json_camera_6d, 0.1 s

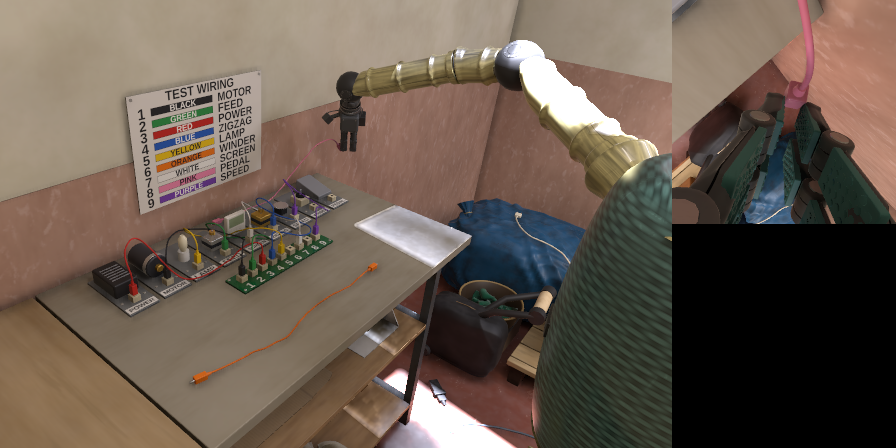R 41 -260 1714, -1 60 80, 5 -80 60, 12. Base. Camera 773, 7 -87 -50
{"arm": {"position": [0.041, -0.260, 1.714], "rotation": [-0.999, -0.050, 0.021, 0.053, -0.801, 0.596], "gripper": 0.012}, "base": [0.000, 0.000, 0.000]}

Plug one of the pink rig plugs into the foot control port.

{"arm": {"position": [0.044, -0.251, 1.690], "rotation": [-0.978, -0.206, 0.043, 0.186, -0.751, 0.634], "gripper": 0.000}, "base": [0.000, 0.000, 0.000]}
